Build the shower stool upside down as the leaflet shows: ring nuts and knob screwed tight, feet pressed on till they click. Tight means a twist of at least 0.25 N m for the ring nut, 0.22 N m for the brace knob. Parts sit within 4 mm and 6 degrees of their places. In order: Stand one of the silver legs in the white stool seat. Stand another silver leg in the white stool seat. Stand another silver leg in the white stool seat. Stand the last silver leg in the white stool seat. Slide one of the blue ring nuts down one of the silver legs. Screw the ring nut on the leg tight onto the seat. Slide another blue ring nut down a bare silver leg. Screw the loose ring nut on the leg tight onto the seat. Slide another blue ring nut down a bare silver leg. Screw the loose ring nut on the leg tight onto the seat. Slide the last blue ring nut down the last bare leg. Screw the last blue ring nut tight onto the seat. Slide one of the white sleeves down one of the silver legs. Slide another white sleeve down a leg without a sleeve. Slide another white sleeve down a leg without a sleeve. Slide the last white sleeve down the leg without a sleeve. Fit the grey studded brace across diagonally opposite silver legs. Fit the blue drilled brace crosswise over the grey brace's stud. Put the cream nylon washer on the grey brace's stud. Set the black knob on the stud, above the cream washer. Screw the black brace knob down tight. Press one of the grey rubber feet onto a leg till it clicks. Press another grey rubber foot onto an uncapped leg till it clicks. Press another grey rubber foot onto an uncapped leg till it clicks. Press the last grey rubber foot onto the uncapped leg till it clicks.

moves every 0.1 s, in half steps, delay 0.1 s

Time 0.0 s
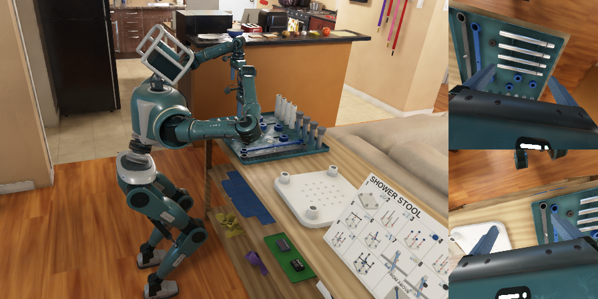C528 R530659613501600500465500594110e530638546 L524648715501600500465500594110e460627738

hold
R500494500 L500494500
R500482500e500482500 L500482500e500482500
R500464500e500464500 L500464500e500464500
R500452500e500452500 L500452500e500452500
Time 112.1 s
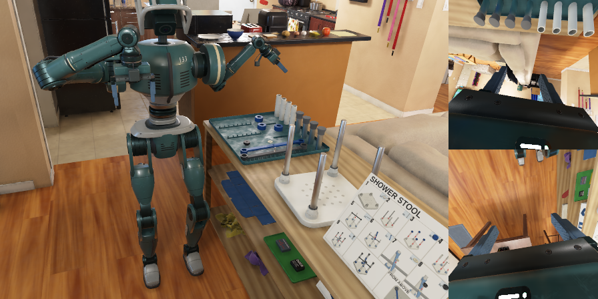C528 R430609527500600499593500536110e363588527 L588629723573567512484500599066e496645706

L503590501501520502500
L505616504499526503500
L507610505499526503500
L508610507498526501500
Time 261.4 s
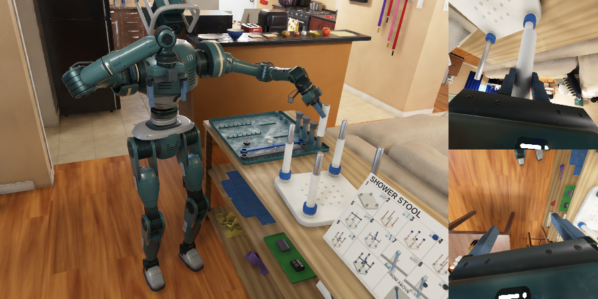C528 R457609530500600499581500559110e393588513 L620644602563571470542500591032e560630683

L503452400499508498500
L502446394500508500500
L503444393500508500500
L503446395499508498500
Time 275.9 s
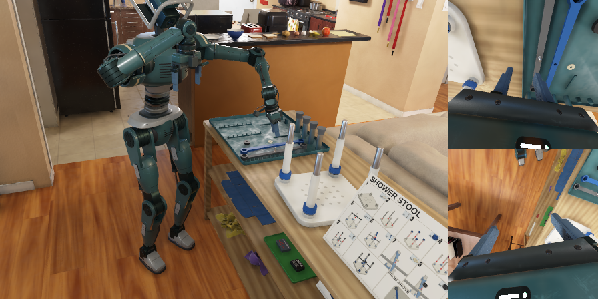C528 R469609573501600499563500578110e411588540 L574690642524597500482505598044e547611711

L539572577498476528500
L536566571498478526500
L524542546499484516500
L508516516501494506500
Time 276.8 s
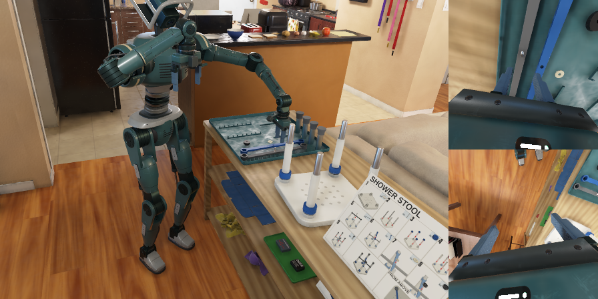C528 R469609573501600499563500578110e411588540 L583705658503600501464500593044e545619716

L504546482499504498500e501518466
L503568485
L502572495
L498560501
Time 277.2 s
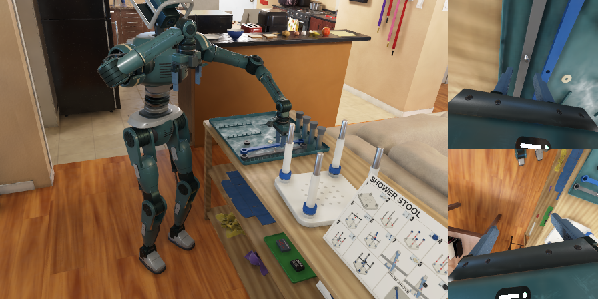C528 R469609573501600499563500578110e411587540 L583713656503600501466500594044e545623711

L500536500
L500516500
hold
hold
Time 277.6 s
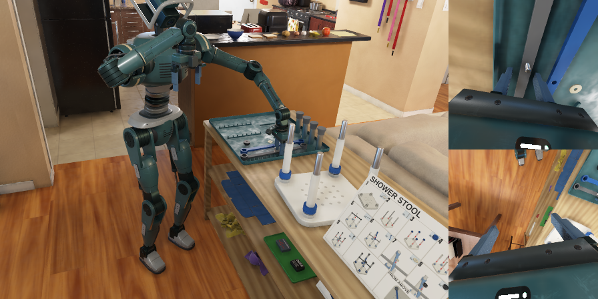C528 R469609573501600499563500578110e411587540 L583722656503600501465500594044e544628707

L500500500500500500460
L500500500500500500460
L500500500500500500461
hold
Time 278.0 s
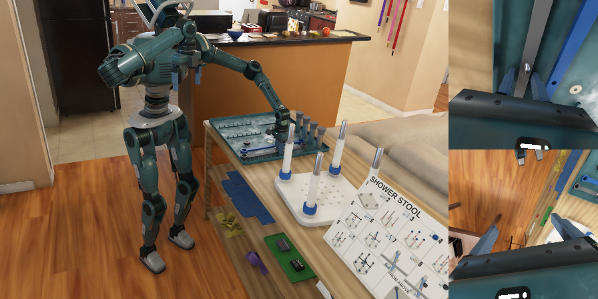C528 R469609573501600499563500578110e411587540 L583722656503600501465500594029e544628707

hold
hold
L500492500
L500456500
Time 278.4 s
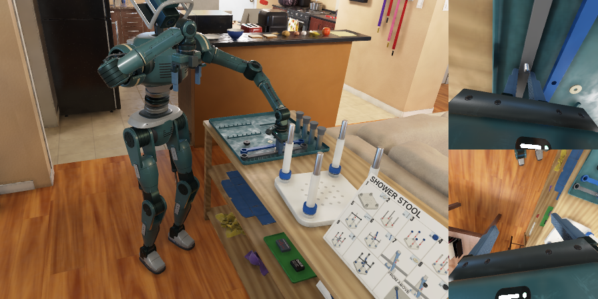C528 R469609573501600499563500578110e411587540 L583722656504600501466500594021e544628708

L502416499500504500500
L501394497501512502500e512442532
L500394496501520502500
L500396496499528503500
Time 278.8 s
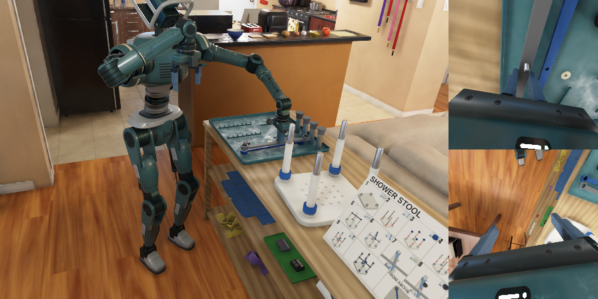C528 R469609573501600499563500578110e411588540 L583702655504600501473500596021e546617714

L502400495499534503500
L503402492502536504500
L503402489502536504500
L503406485501536502500e504460498
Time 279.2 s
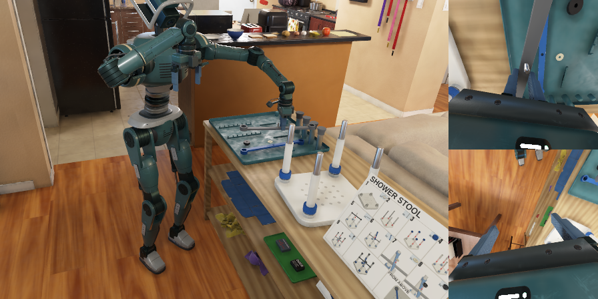C528 R469609573501600499563500578110e411588540 L583684654503600500495500600021e546611717

L506404481499536503500e504456494
L507404478499536503500
L508404476501536502500
L508406476501536502500
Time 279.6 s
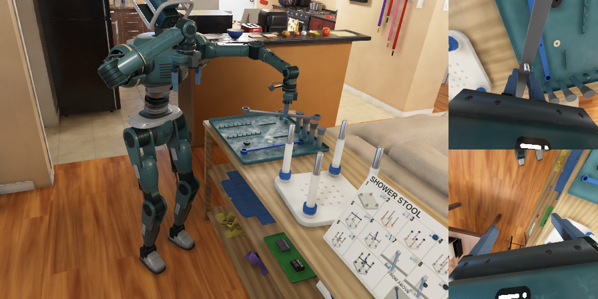C528 R469609573500600499563500578110e411588540 L585662650501600500524500597021e547602715

L508406476499536503500
L508404476499538503500
L506412477501534502500
L503444485500522500500
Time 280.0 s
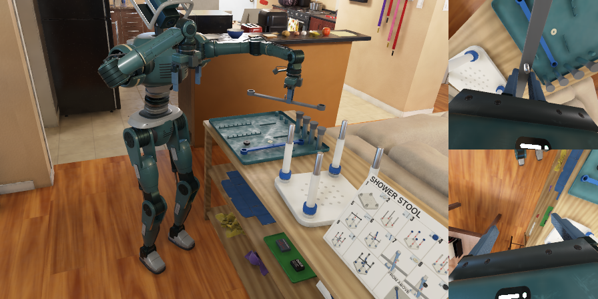C528 R469609573501600499563500578110e411588540 L586645646500600500547500589021e547597711

L502480495
hold
hold
hold
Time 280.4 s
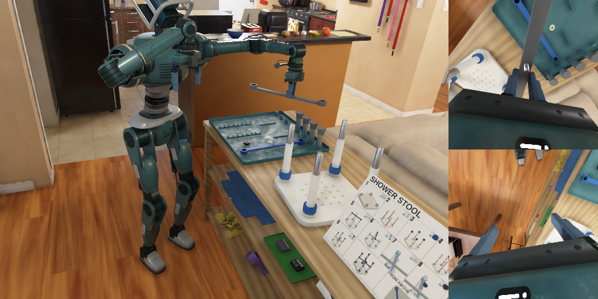C528 R469609573501600499563500578110e411588540 L586640645500600500552500585021e547594708

hold
hold
L499502498
hold
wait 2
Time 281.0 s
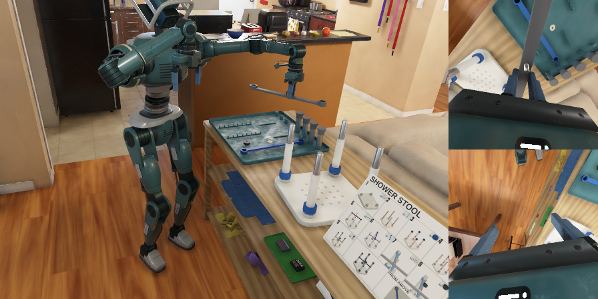C528 R469609573501600499563500578110e411588540 L586640644500600500552500586021e547595708

B501500500
B505497500
B512493500
B522487500
B531482500
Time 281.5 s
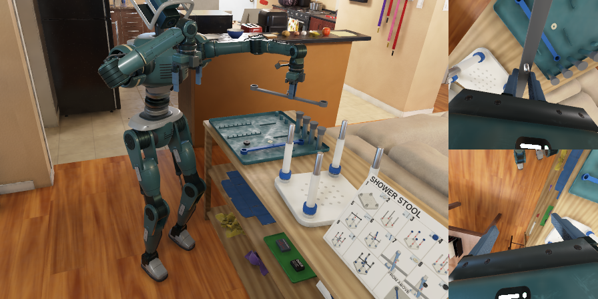C528 R471609569501600499563500578110e413588535 L588640640500600499552500585021e549595703

L503500496 B540478499
B547474499
B553470499
B556468500
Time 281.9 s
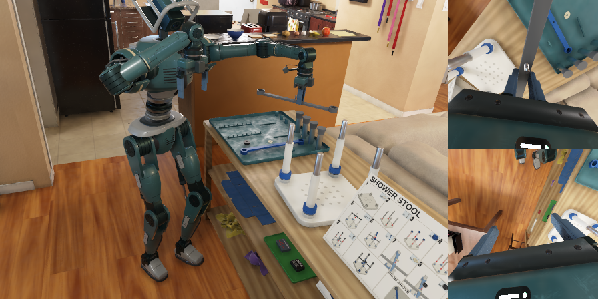C528 R478609551501600499563500577110e419588521 L595640622500600499552500585021e555595689

B559466500
B561465499
B561465499
B560466499
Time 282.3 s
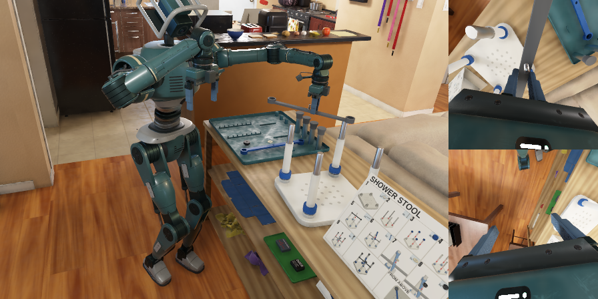C528 R488609524501600499563500577110e429588495 L605640595500600500552500585021e565595663

B557467500
B553470500
B548473500
B541476499
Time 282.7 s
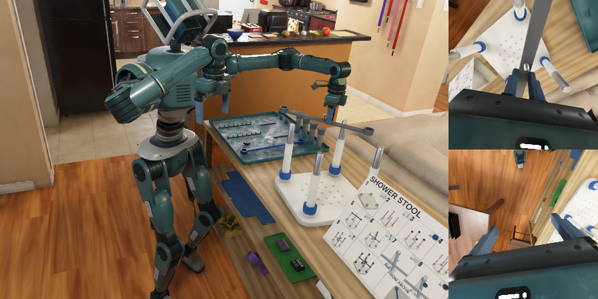C528 R498609499501600500563500577110e438588469 L615640570500600500552500585021e575595637

B533480499
B525486499
B516491500
hold
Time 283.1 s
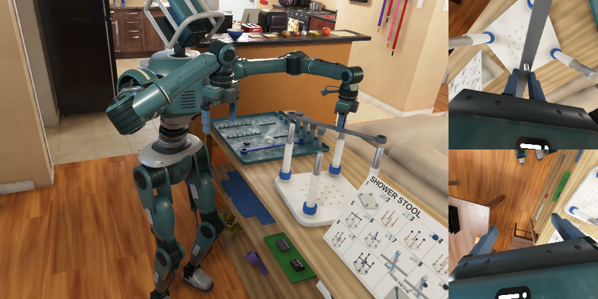C528 R503609485501600500564500577110e444588453 L620640555500600500552500585021e581595621

hold
hold
L503516505 B501500500
L507534505
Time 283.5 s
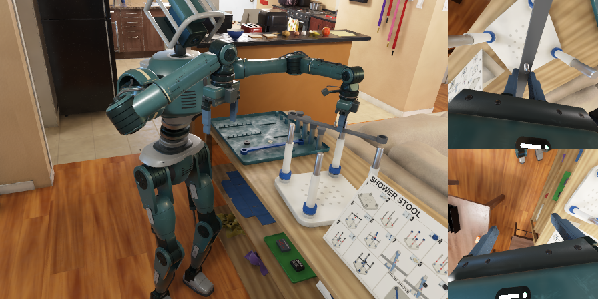C528 R503609485501600499564500577110e445588452 L621641556500600499552500585021e582595620

L506534504500500500500
L503522501
L498520501
L498526501
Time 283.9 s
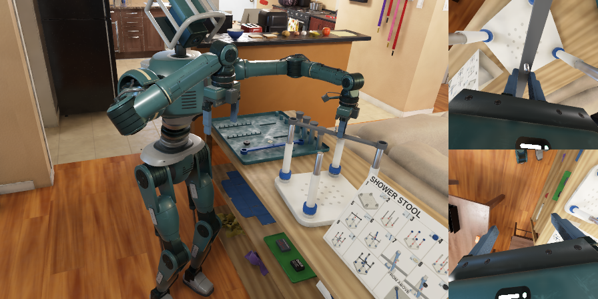C528 R503609484501600499564500577110e445588452 L622647556501600499552500585021e582598620

L500520500
hold
hold
hold
hold
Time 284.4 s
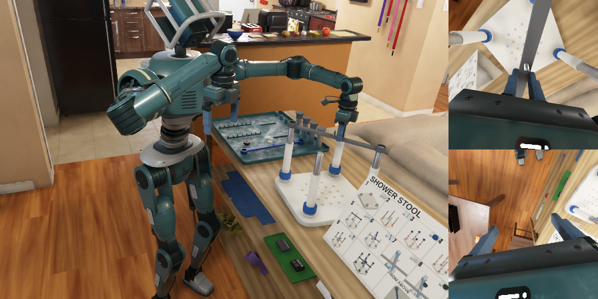C528 R503609484501600499564500577110e445588452 L622650556500600499552500585021e582599620

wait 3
L500498500
hold
hold
L498532501
L498566501
L498584501
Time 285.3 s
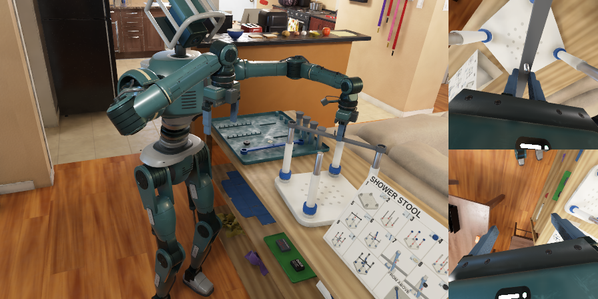C528 R503609484501600499564500577110e445588452 L621654556501600499552500585021e582601620

L500574500e501522497
L500554500
L500534500500500500523
L498516501
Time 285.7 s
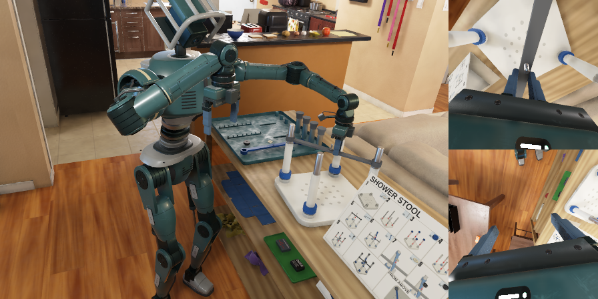C528 R503609484501600499564500577110e445588452 L622667556500600499552500585021e582605620

hold
hold
hold
hold
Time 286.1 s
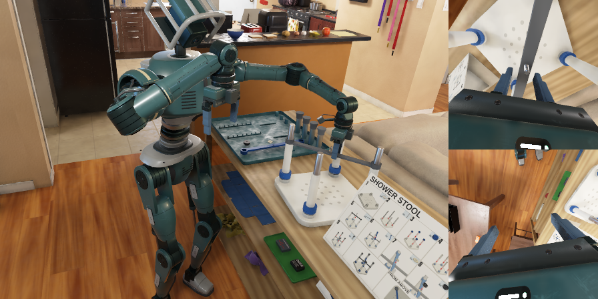C528 R503609484501600499564500577110e445588452 L621669556500600499552500585044e582606620

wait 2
L500460500
L500420500
L500400500
L500402500
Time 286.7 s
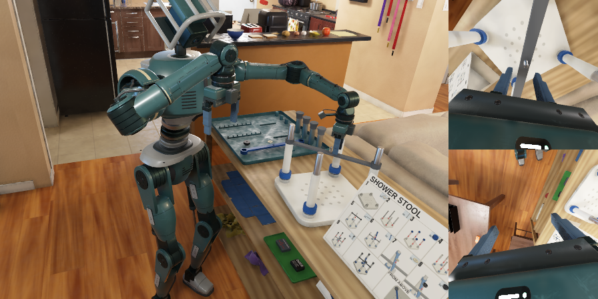C528 R503609484500600499564500577110e445588452 L622661556500600499552500585044e582603621

L502404499
L501408497e495456494
L499440498e495468496
Le497486499
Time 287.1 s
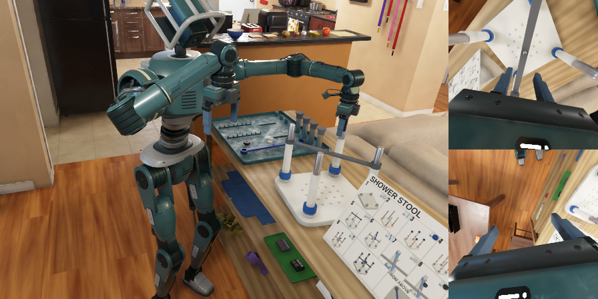C528 R503609484500600499564500577110e445588452 L621641556500600499552501585044e582595620

hold
hold
hold
L500500500
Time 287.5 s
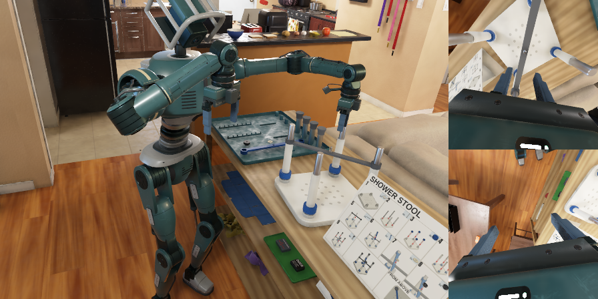C528 R503609484501600499564500577110e445588452 L621638556500600499552500585044e582593619

B498501500
B493504500
B485508500
B476514500
L497498504499500498500 B467519500
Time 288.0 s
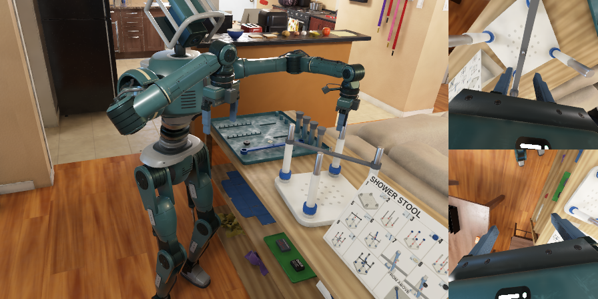C528 R502609487500600500564500577110e444588454 L620638558500600500552500585044e580593622

B461523500
B455527499
B449530499
B444533499
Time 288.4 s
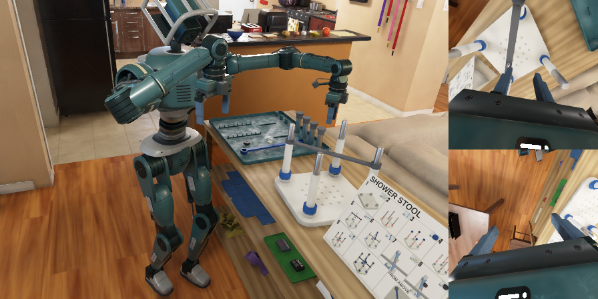C528 R495609506500600500564500577110e435588477 L613638578501600499552500585044e572593645

B440535500
B439536500
B437537500
B438537499
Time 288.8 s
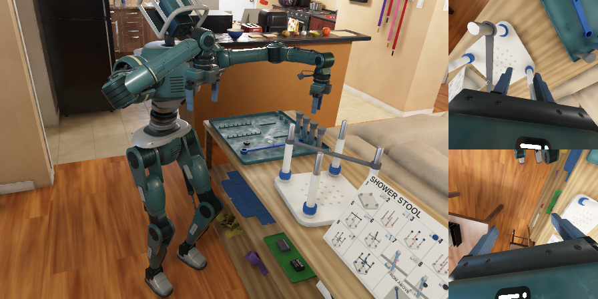C528 R485609534501600499564500577110e425588505 L603638605501600499552500585044e562593673

B439536499
B441534500
L502500499 B444532500
B447531500
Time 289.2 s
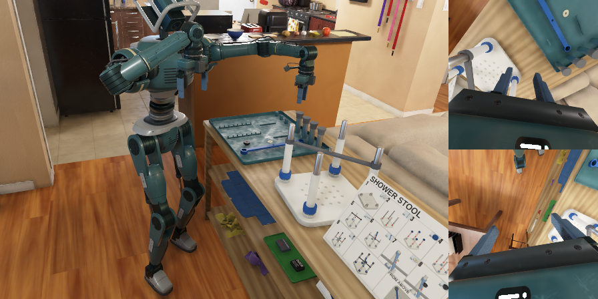C528 R475609558501600499564500577110e417588525 L594638629501600499553500585044e554593693

B454528499
B459524500
B466520500
B474515500
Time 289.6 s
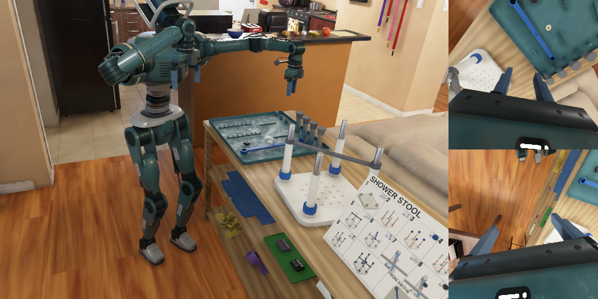C528 R467609580501600499564500577110e409588547 L586638651501600499553500585044e546593715

B482511500
B490506500
hold
hold
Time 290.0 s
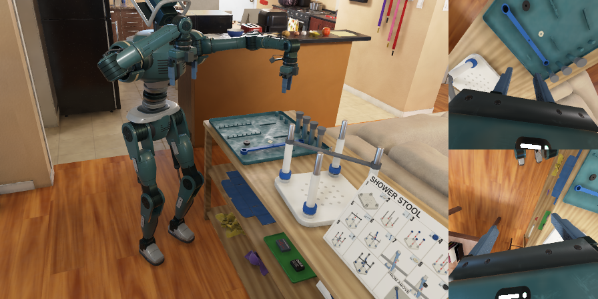C528 R464609589501600499564500577110e406588556 L583638660501600499553500585044e543593724

hold
hold
hold
L499538503500486500500
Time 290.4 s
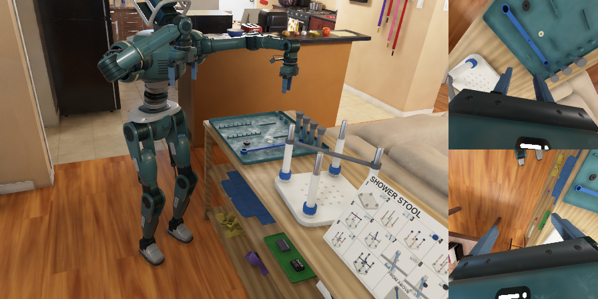C528 R464609589501600499564500577110e406588556 L583638660501600499553500585044e543593724

L499576503500470500500
L500596504500462500500
L502594504500462500500
L500592504500464500500
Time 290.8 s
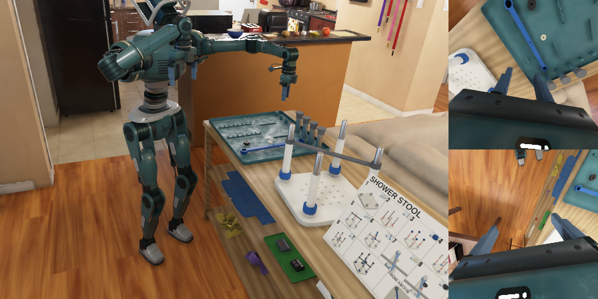C528 R464609589501600499564500577110e406588556 L583653660501600499534500594044e544601725

L498592505500464500500e502532499
L499590507500464500500e501528497
L501590511500464500500
L502590517500464500500
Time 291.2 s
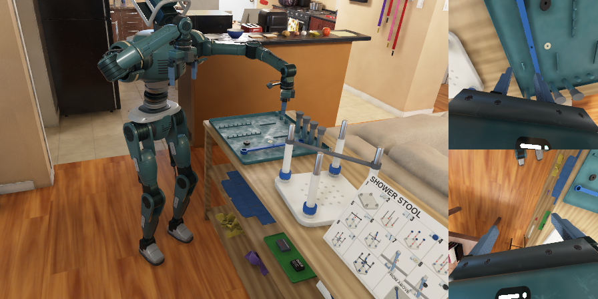C528 R464609589501600499564500577110e406588556 L583670661500600500512500599044e544606725

L502588526500464500500
L503586532500462500500
L503586537499462498500
L506584538501464497500
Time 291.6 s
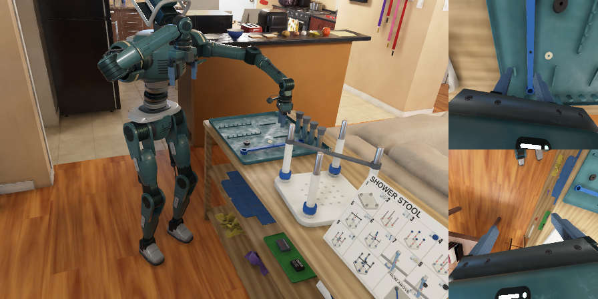C528 R464609589501600499564500577110e406588556 L583691667500600500481500598044e543615727

L504580538502466499500e496528502
L503550523500478500500
hold
L500500500
